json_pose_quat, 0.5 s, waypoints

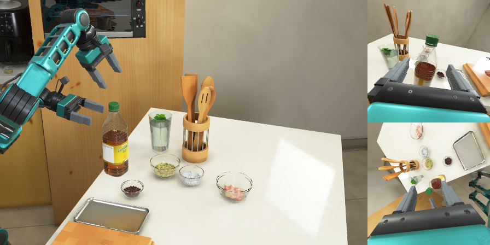R 316 -430 1331, 43 -15 -89, -90 2 -44, 62. L 396 -273 1122, 33 -93 -17, -94 -34 0, 94. Camera -664 -1375 1877, 73 50 -46, 58 -82 3
{"right": {"position": [0.316, -0.430, 1.331], "rotation": [0.108, -0.669, 0.704, -0.212], "gripper": 0.062}, "left": {"position": [0.396, -0.273, 1.122], "rotation": [0.371, 0.627, -0.440, 0.524], "gripper": 0.094}}

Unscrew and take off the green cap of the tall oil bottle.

{"right": {"position": [0.423, -0.343, 1.219], "rotation": [0.003, -0.536, 0.844, -0.001]}, "left": {"position": [0.399, -0.276, 1.122], "rotation": [0.368, 0.629, -0.438, 0.526]}}
